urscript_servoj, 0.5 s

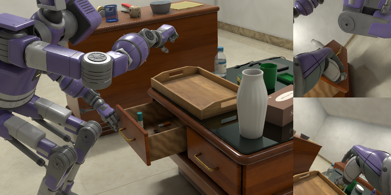R joints 120 6 -85 95 -140 18 -135, 507 295 463, 8 69 -72, 28 68 68, 35, tips 15 12 124, 15 81 126, 7 43 74, -10 40 66. L joints -9 9 24 87 126 -53 -149, 204 293 27, 52 -3 -86, -65 63 -42, 0, tips 16 -35 122, 17 -56 123, 6 -43 72, -11 -40 64. Torso joints 144. Camera 995 -1164 880, -36 85 -39, 93 35 -8
servoj([2.0871, 0.1122, -1.4836, 1.6494, -2.4471, 0.3086, -2.3498]) # right
rq_move(161) # right
set_thumb([0.015, 0.012, 0.124]) # right
set_index([0.015, 0.081, 0.126]) # right
set_middle([0.007, 0.043, 0.074]) # right
set_ring([-0.010, 0.040, 0.066]) # right
servoj([-0.1580, 0.1644, 0.4167, 1.5164, 2.1937, -0.9220, -2.5970]) # left
rq_move(255) # left
set_thumb([0.016, -0.035, 0.122]) # left
set_index([0.017, -0.056, 0.123]) # left
set_middle([0.006, -0.043, 0.072]) # left
set_ring([-0.011, -0.040, 0.064]) # left
set_torso([0.144])

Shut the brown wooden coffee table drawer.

servoj([2.0867, 0.1120, -1.4846, 1.6480, -2.4469, 0.3072, -2.3503]) # right
rq_move(160) # right
set_index([0.015, 0.081, 0.125]) # right
servoj([0.0122, 0.3525, 0.4268, 1.3795, 2.2021, -0.9182, -2.4471]) # left
rq_move(221) # left
set_thumb([0.014, -0.026, 0.124]) # left
set_index([0.016, -0.067, 0.126]) # left
set_middle([0.006, -0.043, 0.075]) # left
set_ring([-0.010, -0.040, 0.066]) # left
